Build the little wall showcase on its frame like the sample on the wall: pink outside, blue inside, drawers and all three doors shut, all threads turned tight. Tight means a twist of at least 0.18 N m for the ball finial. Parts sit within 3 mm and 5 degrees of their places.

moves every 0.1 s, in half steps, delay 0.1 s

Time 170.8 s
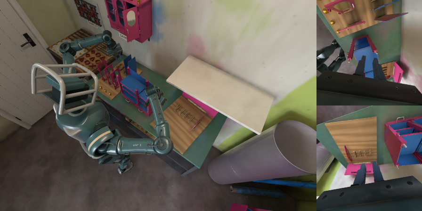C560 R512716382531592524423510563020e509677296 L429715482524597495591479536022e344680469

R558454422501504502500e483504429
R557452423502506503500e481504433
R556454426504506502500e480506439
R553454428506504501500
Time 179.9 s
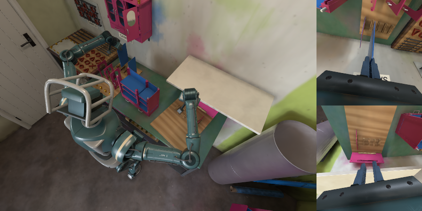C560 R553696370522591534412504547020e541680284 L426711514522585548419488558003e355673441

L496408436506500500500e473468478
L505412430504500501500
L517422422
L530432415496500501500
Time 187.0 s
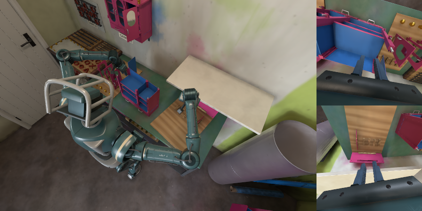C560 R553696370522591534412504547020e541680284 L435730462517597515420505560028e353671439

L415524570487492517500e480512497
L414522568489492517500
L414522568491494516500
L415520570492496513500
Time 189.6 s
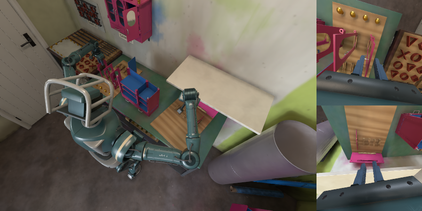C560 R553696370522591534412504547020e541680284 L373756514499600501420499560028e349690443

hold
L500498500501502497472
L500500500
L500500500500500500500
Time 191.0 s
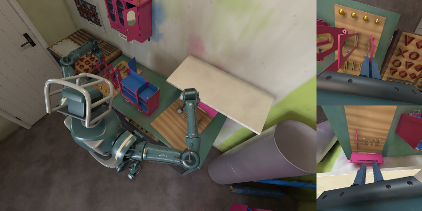C560 R553696370522591534412504547020e541680284 L373748513500600501421499562004e348687442

L475430447498530505500e445474471
L472438438496536506500e439486464
L470440434496538506500e441496464
L477444434496538506500
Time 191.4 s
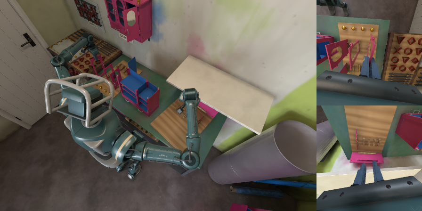C560 R553696370522591534412504547020e541680284 L367731502495600500438497578004e334682434

L486448431496538506500
L501454425495538504500
L517462422494538500500
L541476418492536496500
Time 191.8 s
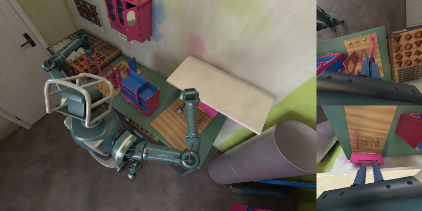C560 R553696370522591534412504547020e541680284 L365722488492600499459497591004e327684429

L562488417491534493500
L576500420491534493500
L582508427491536493500e511488507
L577512437494536494500e513484508
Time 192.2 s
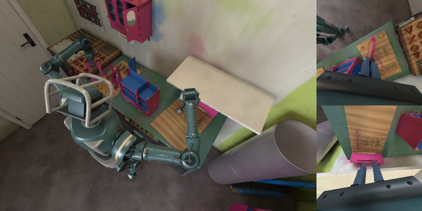C560 R553696370522591534412504547020e541680284 L377719471495600496484503599004e324686427

L570516446497536492500e513486508
L562520455498538494500
L557520463499538496500
L554520468501540497500
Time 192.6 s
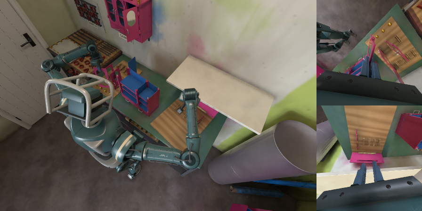C560 R553696370522591534412504547020e541680284 L392722459497600494511506599004e327683429

L553520469503538497500
L551520469503538497500
L549522470501538497500
L549522470501538497500
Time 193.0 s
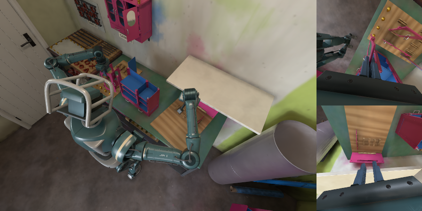C560 R553696370522591534412504547020e541680284 L403727452498600497539504592004e333681432

L551520469501538497500
L551518471503538497500e535482515
L550520472503538497500e537482515
L550520474503536497500e539486516
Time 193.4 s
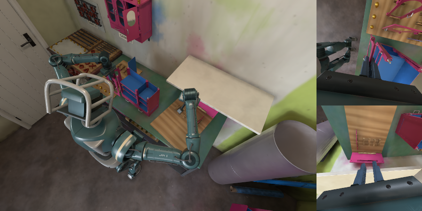C560 R553696370522591534412504547020e541680284 L414731446499600499564502577004e340678436

L550520478501534497500
L544514499502522499500
L534510520
L519504519
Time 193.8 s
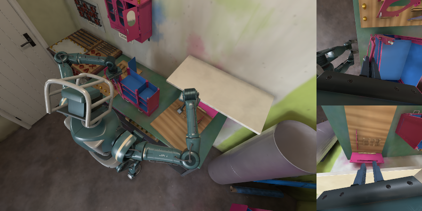C560 R553696370522591534412504547020e541680284 L425736443500600501580500560004e351675440

L505500507499500498500
hold
hold
L500500500
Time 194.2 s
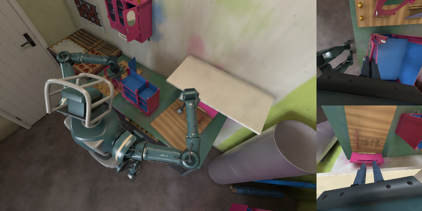C560 R553696370522591534412504547020e541680284 L427736445501600500580499560004e351676440

hold
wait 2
L504502505
L508506512498500501500
L507506508
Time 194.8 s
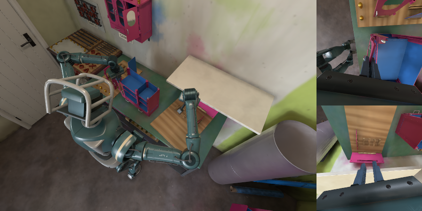C560 R553696370522591534412504547020e541680284 L427737445501600500580499560004e351676441

L503502503
hold
hold
hold
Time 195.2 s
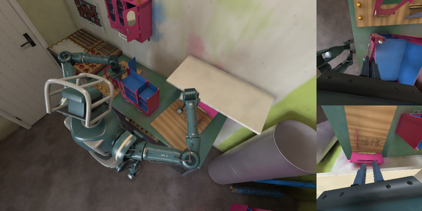C560 R553696370522591534412504547020e541680284 L428737446500600499580500560004e353676441

L500500500
L500502500
L500504500
L500506500
L500506500
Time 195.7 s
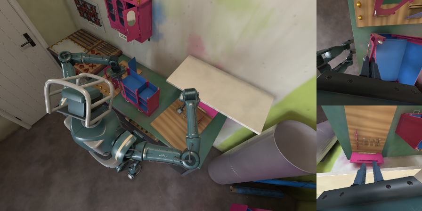C560 R553696370522591534412504547020e541680284 L428738446500600500580500560004e353676441

L499504498
L499504498
L500506500
L500508500
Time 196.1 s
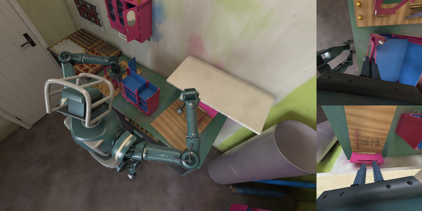C560 R553696370522591534412504547020e541680284 L428739446500600500580500560004e353677441

L500510500
L500506500502498499500
hold
L500498500500500500500
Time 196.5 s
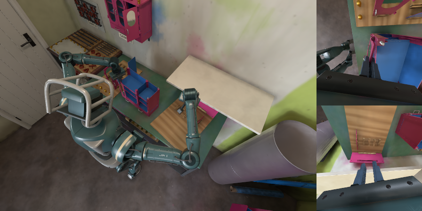C560 R553696370522591534412504547020e541680284 L428741446501600500580499560004e353677441

hold
hold
L500504500500498500500
L501508502500494500500
L504508505500488500500
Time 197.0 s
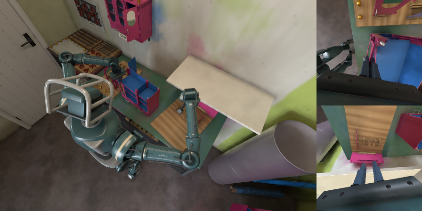C560 R553696370522591534412504547020e541680284 L428742446501600500579500561004e353678442

L506504506500482500500e511492500
L506502506500480500500
L506500506500480500500
L506500506500484500500
